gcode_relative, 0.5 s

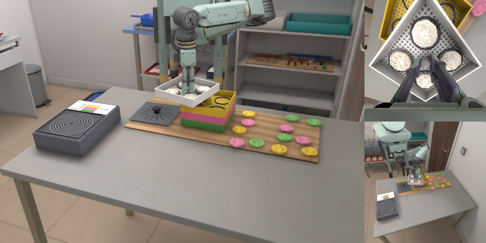R 585 61 159, 0 1 -100, 95 30 0, 20. Base. Camera 1719 247 656, -86 -16 -49, -17 99 -2

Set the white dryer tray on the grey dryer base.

G91 G1 X33.2 Y-77.1 Z-5.3 A-0.1 B0.3 C-20.3 S15.9
